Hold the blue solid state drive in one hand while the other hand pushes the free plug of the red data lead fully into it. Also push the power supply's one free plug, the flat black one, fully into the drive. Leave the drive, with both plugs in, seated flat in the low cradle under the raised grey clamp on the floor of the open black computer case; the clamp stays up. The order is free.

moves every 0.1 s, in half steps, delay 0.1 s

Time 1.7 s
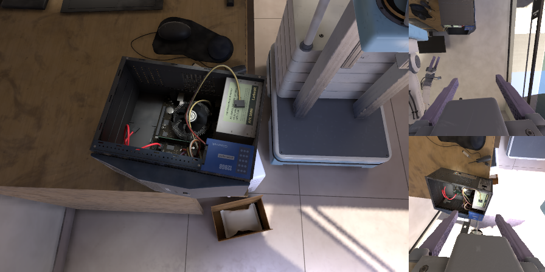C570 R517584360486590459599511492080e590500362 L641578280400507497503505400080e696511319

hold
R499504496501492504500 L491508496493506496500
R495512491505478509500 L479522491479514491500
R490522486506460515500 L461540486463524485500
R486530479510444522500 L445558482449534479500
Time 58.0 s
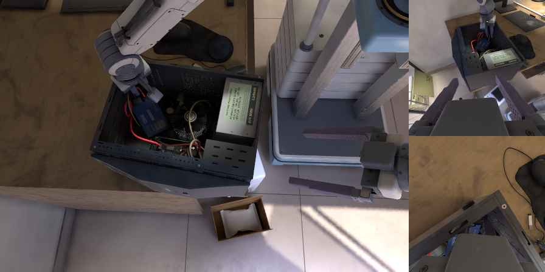C570 R449665346489596525575492566020e516563343 L536617286428564527535500594080e631543311

R497486497499502502500
R497476495
R498466492
R502464491501502502500
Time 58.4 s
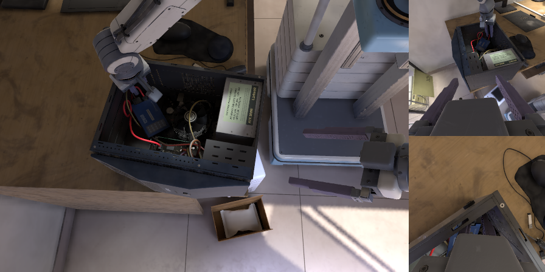C570 R449663346488596524575493565020e516562343 L536617286428564527535500594080e631543311

R502464491
R502472493
R501482496
hold
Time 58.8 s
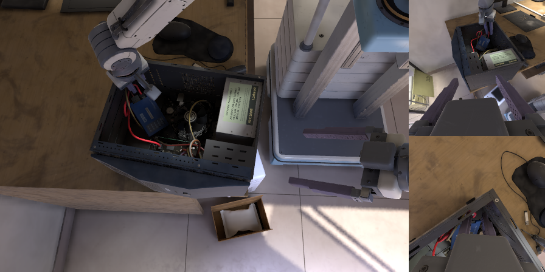C570 R449658345488596525576493565020e517558343 L536617286428564527535500594080e631543311

hold
hold
hold
hold
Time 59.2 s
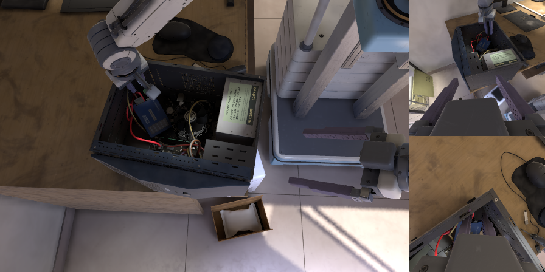C570 R449657344488596525576493565020e518557343 L536617286428564527535500594080e631543311

hold
hold
hold
R501502498499502504508
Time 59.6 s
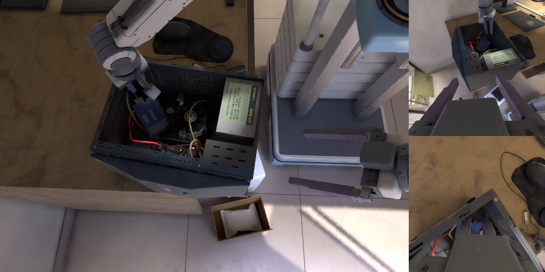C570 R449657344488596525576493565020e518557343 L536617286428564527535500594080e631543311

R500504494498502509500
R501508489498504517500
R501508487499504521500
R503510487500506523500
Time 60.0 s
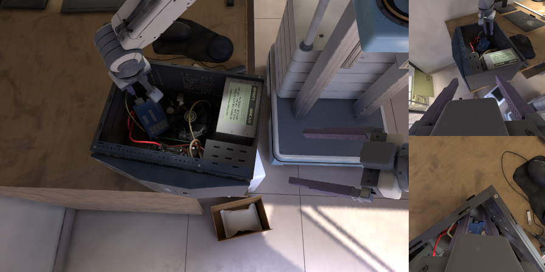C570 R449658344483595525577497564028e518556342 L536617286428564527535500594080e631543311

R504510484499506525500
R504510484499506525500
R504510484499504525500
R502512485499504525500
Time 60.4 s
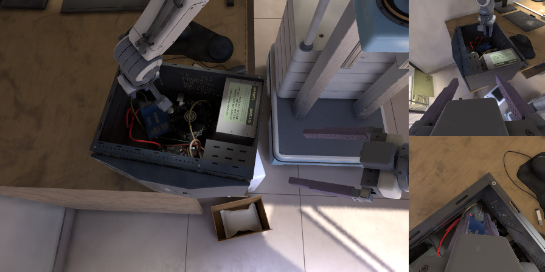C570 R449660342473593525579507561028e520552340 L536617286428564527535500594080e631543311

R502512485499504525500
R498512486497504521500
R495514491498504517500
R493516496
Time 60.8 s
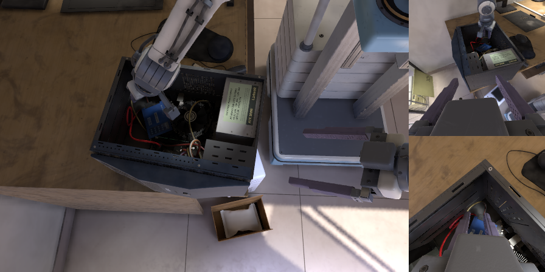C570 R450662339460588525578519559028e521550338 L536617286428564527535500594080e631543311

R492516500
R492512502
R493508504
hold
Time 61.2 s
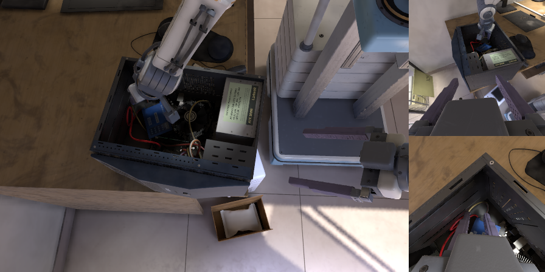C570 R448664339457587525578521558028e521552337 L536617286428564527535500594080e631543311

R496502501
hold
hold
hold
R502502501499504496503
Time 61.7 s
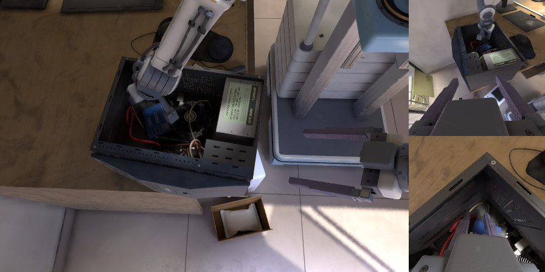C570 R448665339457587525578521558028e520553337 L536617286428564527535500594080e631543311

R505506503498510492500
R507510504496516486500
R512514505495520483500
R514516505495524481500
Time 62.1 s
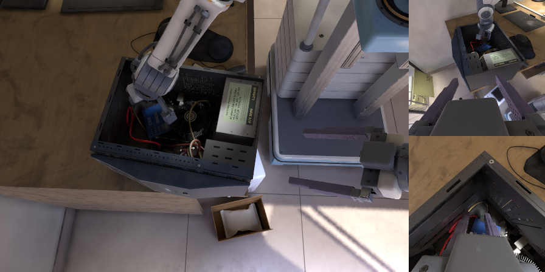C570 R448665340461588526581519555031e520554337 L536617286428564527535500594080e631543311

R514518505495524481500
R514518505494526479500
R514520505494524479500
R512522505495522481500
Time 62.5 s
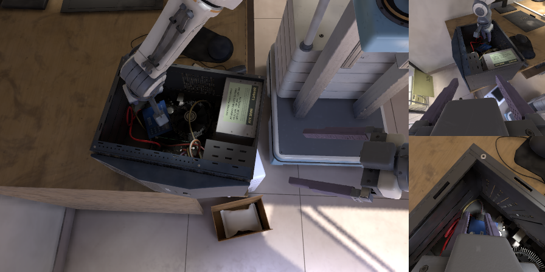C570 R450668341474592528589511543031e518559338 L536617286428564527535500594080e631543311

R511526503495520483500
R507528504
R503526503498508494500
R501524504
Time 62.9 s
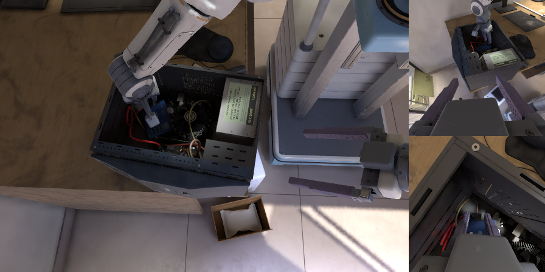C570 R452672341487595528594503533031e516566339 L536617286428564527535500594080e631543311

R499518502
R501512502
hold
hold
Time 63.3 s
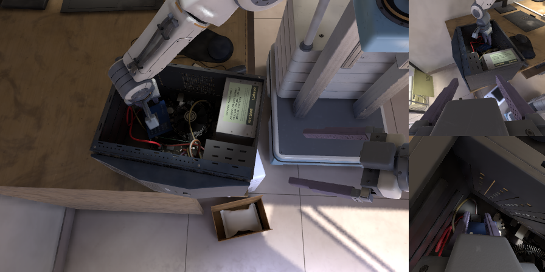C570 R452675342488595528595503531031e515569339 L536617286428564527535500594080e631543311

hold
R500500500
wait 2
R499502502
R499506502
R497508505498498501500
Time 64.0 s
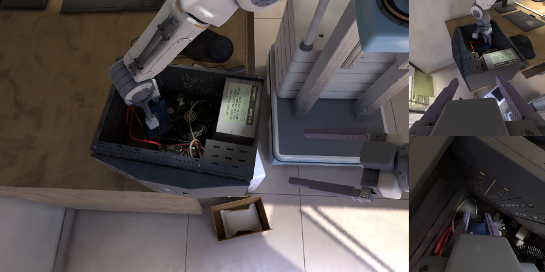C570 R452675342488595528595503531031e515569339 L536617286428564527535500594080e631543311

R499510502
R499510502
R499508502
R498506501
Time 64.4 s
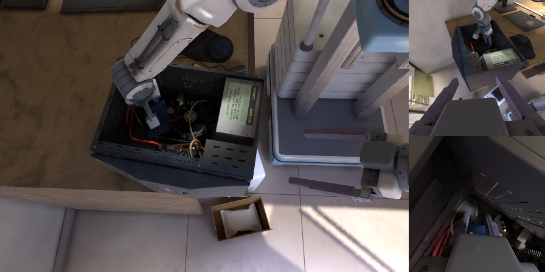C570 R452677342488595527595503532031e515570340 L536617286428564527535500594080e631543311

hold
hold
hold
hold
R500500500499498498469
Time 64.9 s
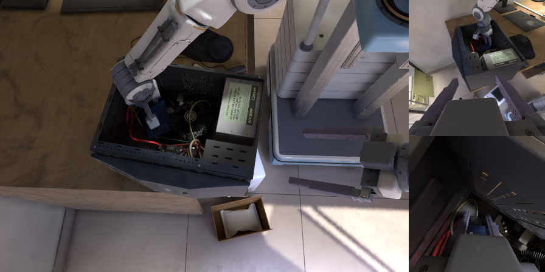C570 R451678342488595527595503532031e515571340 L536617286428564527535500594080e631543311

hold
hold
R501498502500500500500
hold
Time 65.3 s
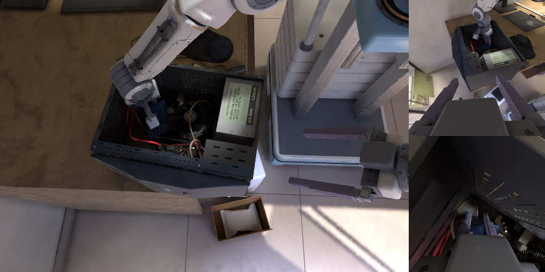C570 R451678342488596527594503533023e515571340 L536617286428564527535500594080e631543311

hold
hold
hold
R500494500501500502500
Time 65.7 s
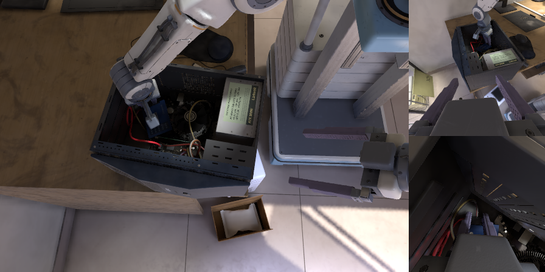C570 R451678342488596527595503532023e515571340 L536617286428564527535500594080e631543311

R501488502501500504500
R501482502502500508500
R501476502503500510500
R501468502503498510500
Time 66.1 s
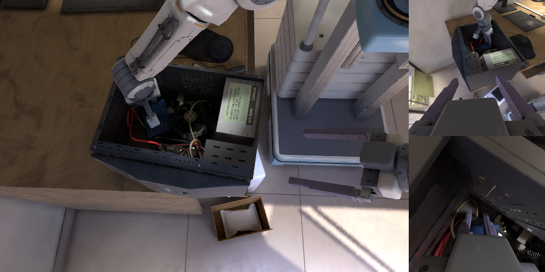C570 R451676343485595528595505532023e515569340 L536617286428564527535500594080e631543311

R501456502505498509500
R502442499507494504500
R505432495510488499500
R503422489511476493500
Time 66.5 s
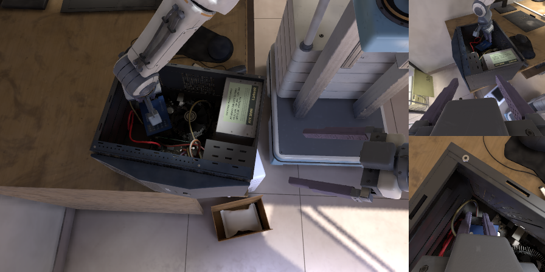C570 R451669343481593530594508534023e517562339 L536617286428564527535500594080e631543311

R505418482511468489500
R510418475510460489500
R516418467508454490500
R524418458504452493500
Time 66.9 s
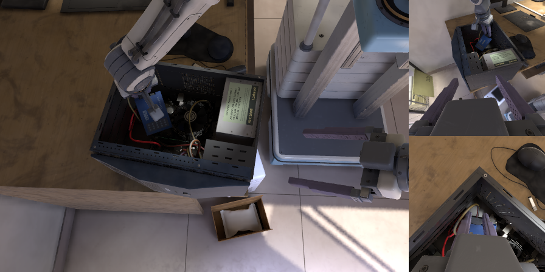C570 R452656340479593532587503549023e520554337 L536617286428564527535500594080e631543311

R530418450503450495500
R538422442501452498500
R547430438501452498500
R560442430501454498500 L491504506501500502500
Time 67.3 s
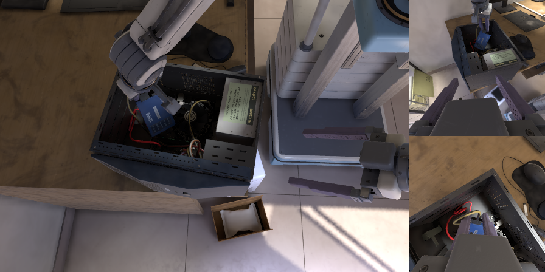C570 R456644331473592527571501570023e527542336 L536617286428564527535500594080e631543311

R569454425501456498500 L479510514501498504500
R574464422499458498500 L465520524502498506500
R576468421499460498500 L454526529502496508500
R578470421499462498500 L449528532503496510500
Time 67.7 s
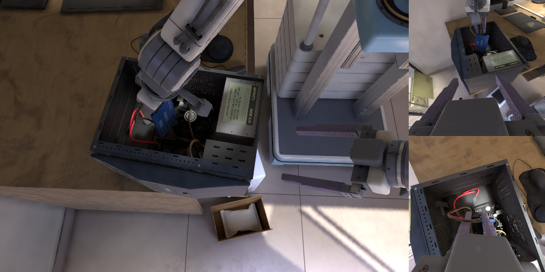C570 R467636320468593520552500585022e536531332 L532619288427562527534500594080e630544311

R581474424499464498500 L445530535505496511500
R582484434499472498500 L449528534503498512500
R581494445499480498500 L453526531503498510500
R572504460499488498500 L459522525502498508500
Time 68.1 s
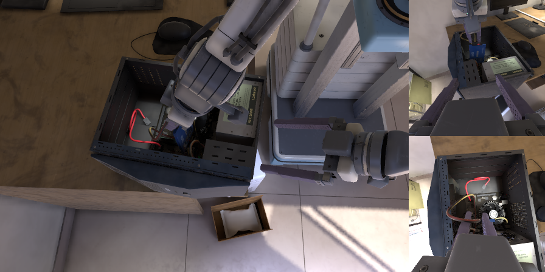C570 R478633310465593515537499593022e545524329 L525623293423558527533500594080e625550313

R559508472 L468518519502498506500
R539508483 L481512513
L489506507
L496502501501498502500
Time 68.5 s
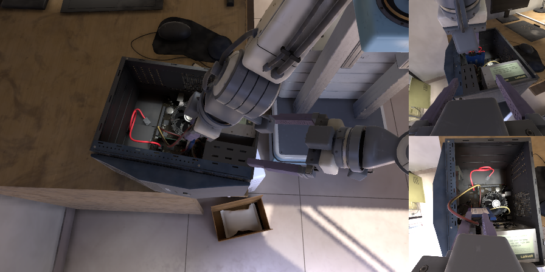C570 R488633304465593513532499595022e551521327 L519626297421555527532500595080e622554315

L498500501
hold
hold
hold
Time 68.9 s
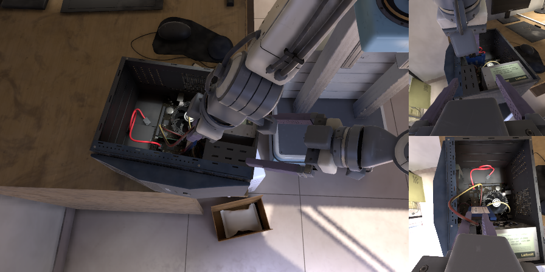C570 R489633304465593513532499595022e551521327 L519627297420555526531500595080e622554315

R500492500
R498480501
R496462501
R496446501498500499500
R495430505497502495500
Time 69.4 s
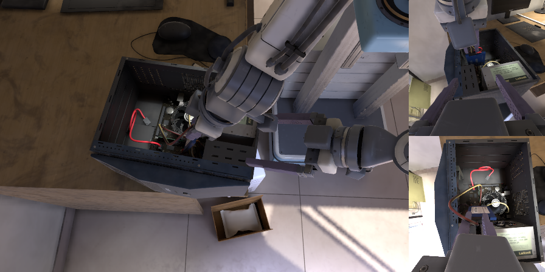C570 R488630304465593513532499595022e552520328 L519626297420555526531500595080e622554315

R496422509495504491500
R499420513493506481500 L505498503503502505500
R506426513490508472500 L509496504506502515500
R511440511488508462500 L514496507509500525500
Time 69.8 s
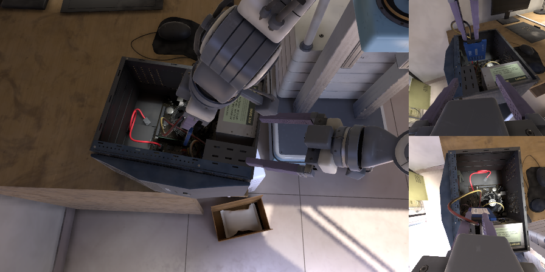C570 R488618305471595511534500594022e555515332 L519626297420553527532500595080e622554315

R517454508487508458500 L517494508511500532500
R520470505486508456500 L519492509512500536500
R522480504486506454500 L519492509512500538500
R524488504486506454500 L519494509512500538500
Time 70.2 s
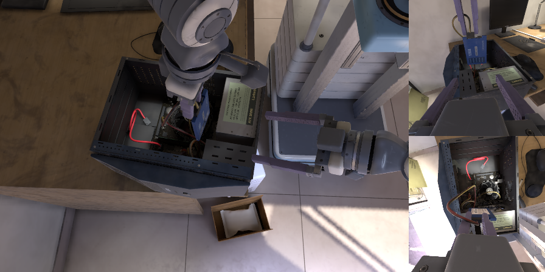C570 R490611307493600505538498592022e553515336 L522625298412538530532499595080e623555313

R524494504486504454500 L515496510513500540500
R524498504486504454500 L511496511513500540500
R526500503484504455500 L509500510513500540500
R526500505484504455500 L505502511513502540500
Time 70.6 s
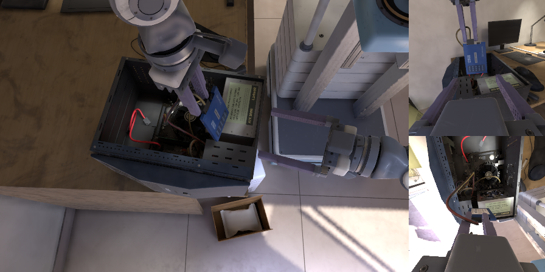C570 R494610307515599498540496592022e546520338 L524625300407519532532500595080e623560310

R526500505484504455500 L503506512514502538500
R524502506487504458500 L503506512514502536500
R522502506488504462500 L501506512511500534500
R520502505489502468500 L501504510510500528500
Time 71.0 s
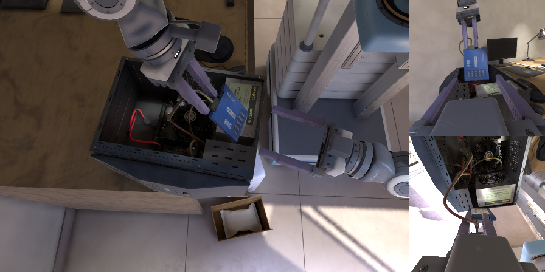C570 R498610308539592489541494591022e538526339 L524625302406497533533500594080e621570308

R516500504491502473500 L500504508508500523500
L501504504506500515500
hold
R502498499499500496500 L500500500
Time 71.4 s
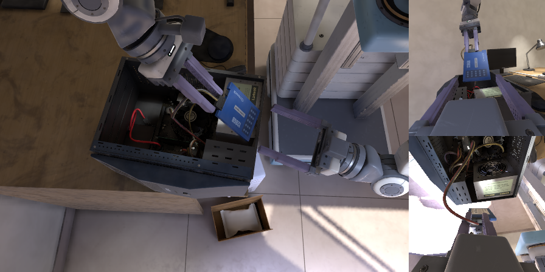C570 R500610309552584484541492591022e532531340 L524626303407483533533500594080e620579309

hold
hold
hold
L488492503499504496500
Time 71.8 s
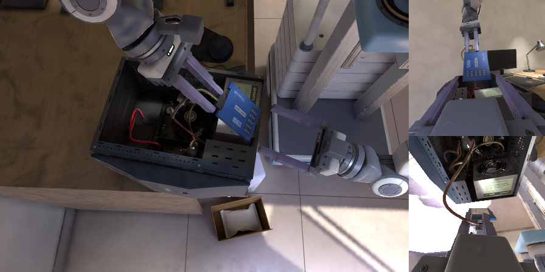C570 R500610309554583484541492591022e532532340 L524626303407481533533500594080e620581309

L475484507500508494500
L460478513
L453482517501506496500
L453488517
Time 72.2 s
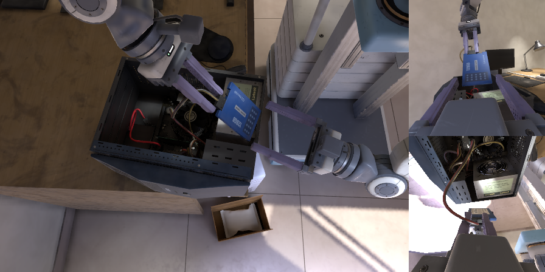C570 R500610309554583484541492591022e532532340 L520624304408483536536499593080e619580310

L459490515
L468494513
L479494508
hold
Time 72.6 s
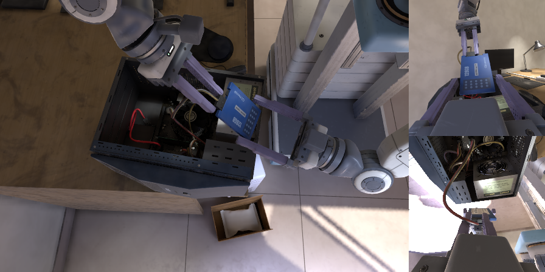C570 R500610309553583484540492591022e532532340 L514623307408484537537498593080e617583312

hold
L498500501
hold
hold
hold
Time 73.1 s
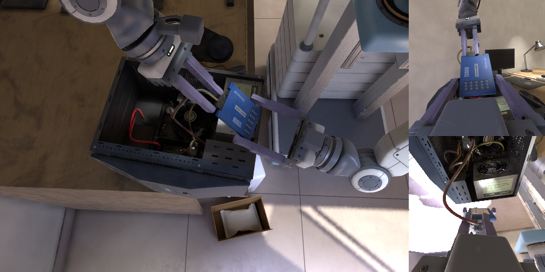C570 R500610309554583484540492591022e532532340 L513622307408484537537498593080e617583313

L501500502500500500460
L501500502500500500460
L500498500500500500460
R500500500 L500498500500500500490
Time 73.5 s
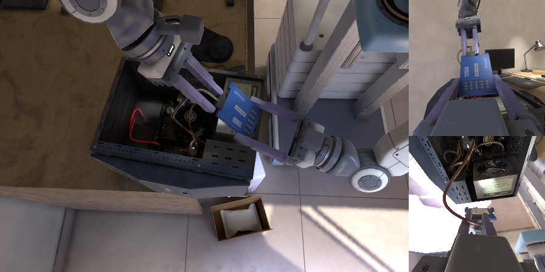C570 R500610309554583484540492591022e532532340 L513623307408484537537498593069e617583313

L500498500500500500490
L500500500500500500490
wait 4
R500500500500500500510
R500500500500500500506
hold
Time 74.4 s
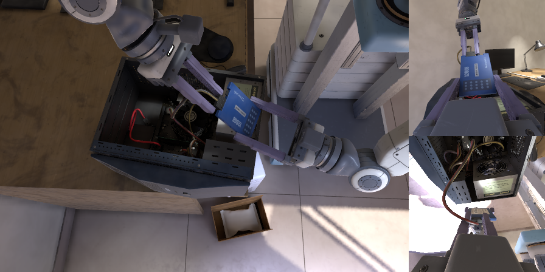C570 R500610309554583484540492591024e532532340 L513623307408484537537498593069e617583313

hold
R494488502
R485468504501500502500
R462448512503502512500
R433438522507502525500
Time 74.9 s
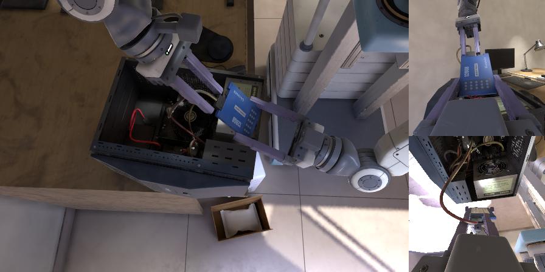C570 R500609309554583484540492591028e532532340 L513623307408485537537498593069e617583313

R413444532508504537500
R401458539510506545500
R398480544513508548500
R393508549517512549500
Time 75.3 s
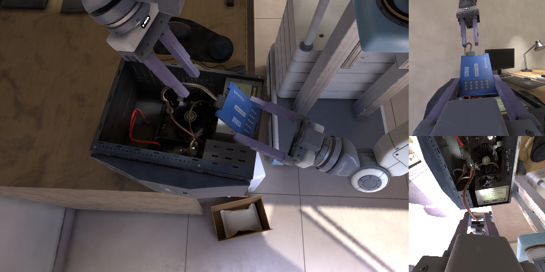C570 R488600313539591486543495590028e533531342 L513623307408484537537498593069e617583313

R394542551518516545500
R395572555521522540500
R399596556520524536500
R403608555521526534500
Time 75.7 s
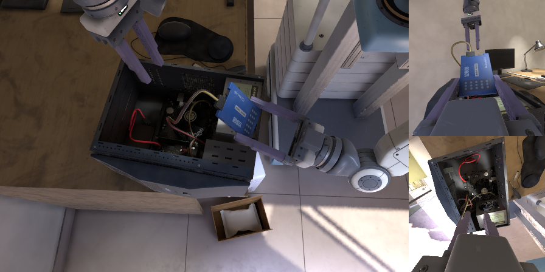C570 R471605321515599493551498586028e532531344 L513623307408484537537498593069e617583313

R414618550519526532500
R430628542516526529500
R450638530513524525500
R466646521510522522500
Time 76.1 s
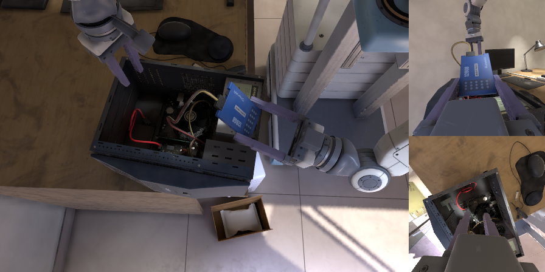C570 R457622329497600503563499578028e527537344 L513623307408484537537498593069e617583313

R479650514508520521500
R486652510505518517500
R491646506504516515500
R496638501503512512500
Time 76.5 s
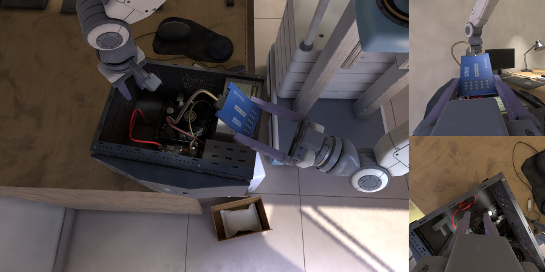C570 R452645332487599509571503570028e522546342 L513623307408484537537498593069e617583313

R499620496
R500598494
R500570494
R501540496
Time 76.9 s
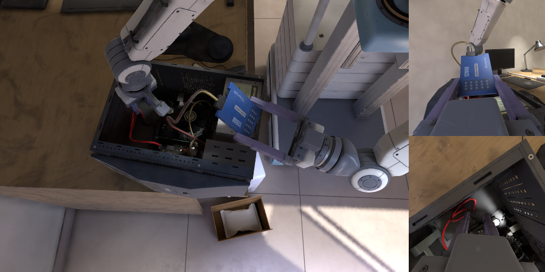C570 R452665332483598511575505566028e518557340 L513623307408484537537498593069e617583313

hold
R500506500
hold
hold
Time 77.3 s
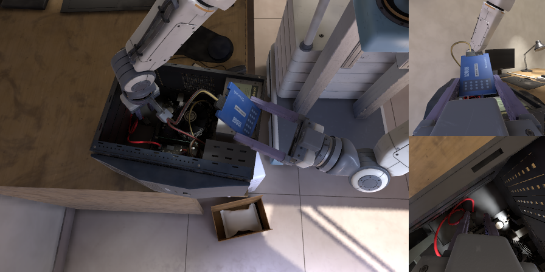C570 R452670331483598511575506566028e517561339 L513623307408484537537498593069e617583313

hold
R499502496507498502493
R496504493514498505500
R495506489519496507500
